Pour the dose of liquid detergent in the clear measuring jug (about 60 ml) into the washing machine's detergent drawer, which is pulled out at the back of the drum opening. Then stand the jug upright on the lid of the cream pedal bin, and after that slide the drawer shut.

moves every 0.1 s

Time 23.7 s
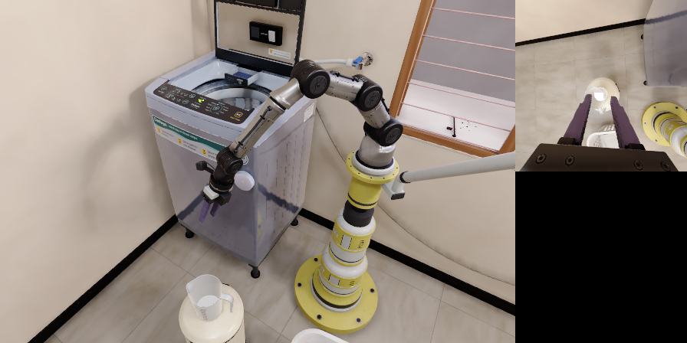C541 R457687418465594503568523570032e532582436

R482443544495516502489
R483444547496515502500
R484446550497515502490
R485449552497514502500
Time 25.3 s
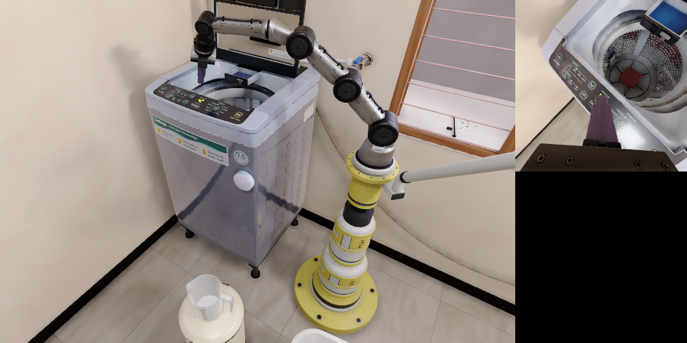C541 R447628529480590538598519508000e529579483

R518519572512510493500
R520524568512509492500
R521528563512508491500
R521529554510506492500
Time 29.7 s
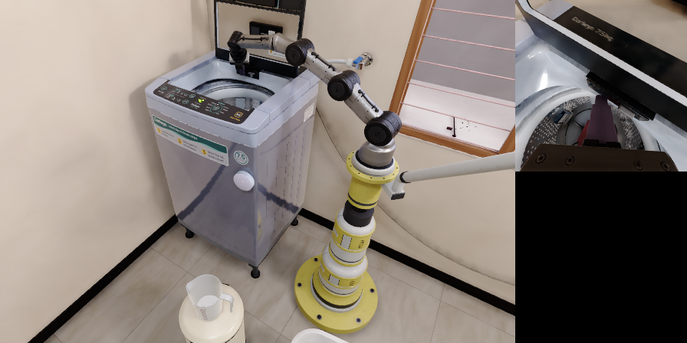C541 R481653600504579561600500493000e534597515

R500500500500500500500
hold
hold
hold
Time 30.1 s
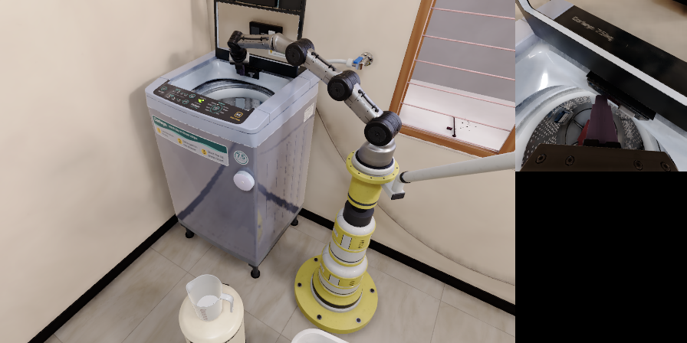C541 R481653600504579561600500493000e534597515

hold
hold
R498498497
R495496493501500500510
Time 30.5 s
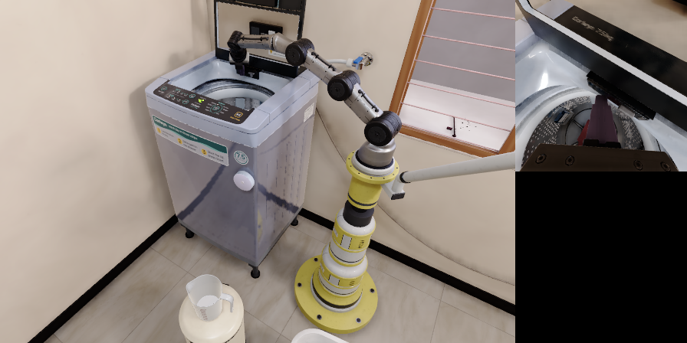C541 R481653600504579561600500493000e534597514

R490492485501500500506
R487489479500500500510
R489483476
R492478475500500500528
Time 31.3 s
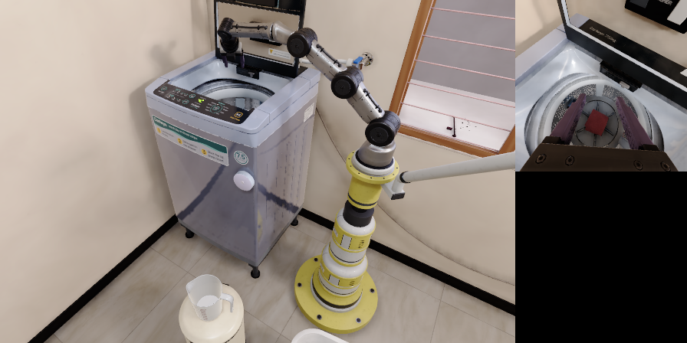C541 R474633579504578562600501493059e534584501

R498469473
R498474477500500500507
R499481484
R500490491
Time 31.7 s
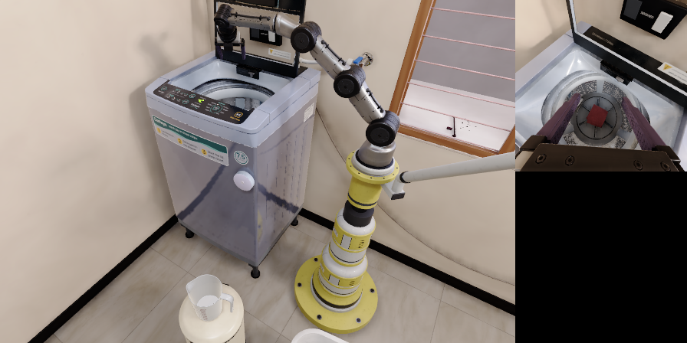C541 R474622569504579562600500493080e535578495

R500496496
hold
hold
hold
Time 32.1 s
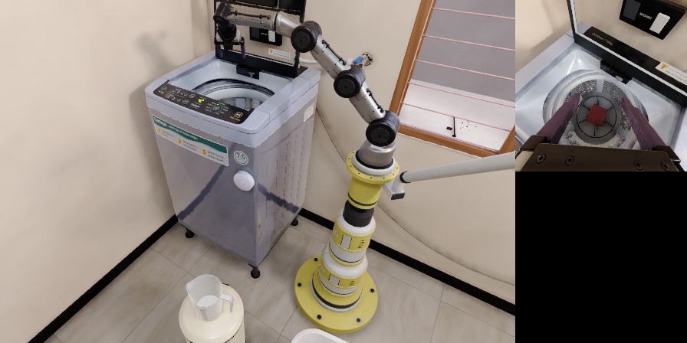C541 R474621568504579562600500493080e535578495

hold
hold
hold
hold
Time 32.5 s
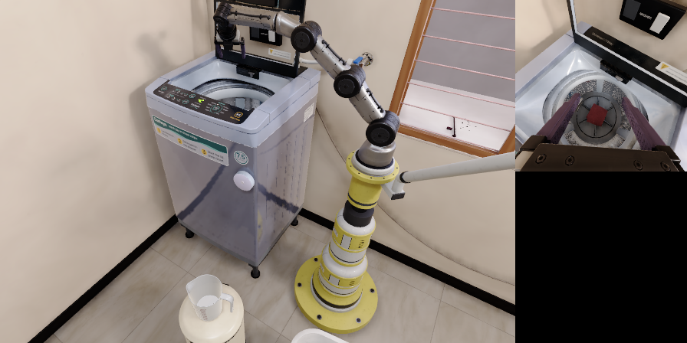C541 R474621568504579562600500493080e535578495

hold
hold
hold
hold
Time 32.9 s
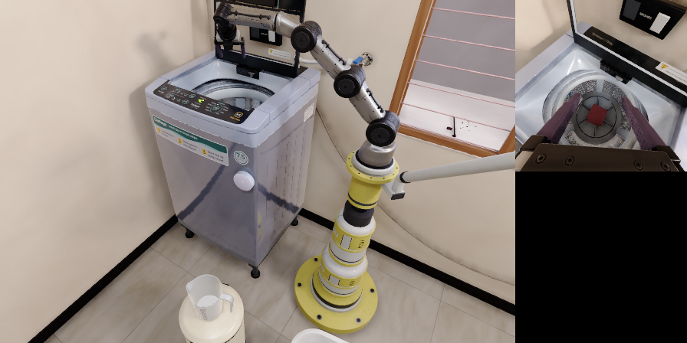C541 R474621568504579562600500493080e535578495

hold
hold
hold
hold
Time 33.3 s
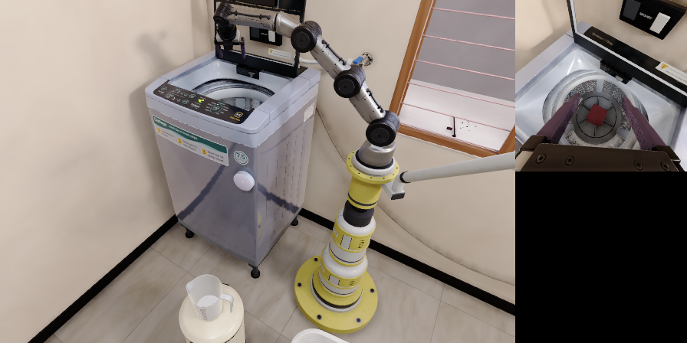C541 R474621568504579562600500493080e535578495

done
